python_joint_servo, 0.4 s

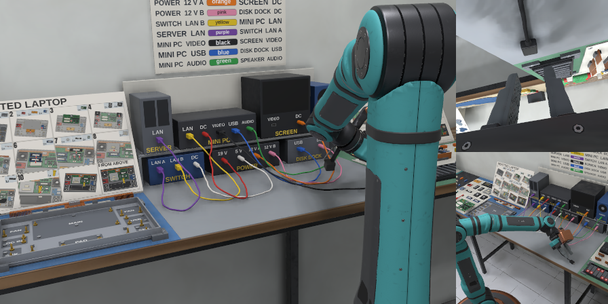R joints 26 -6 121 -57 63 101, 478 -391 55, -14 -76 -63, 98 -19 0, 28. Camera -426 499 415, 88 -42 -24, -44 -90 -4
arm.servo_j([0.456, -0.108, 2.110, -0.995, 1.100, 1.771])
arm.gripper.move(0.028)

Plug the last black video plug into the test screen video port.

arm.servo_j([0.470, -0.093, 2.115, -1.014, 1.091, 1.789])
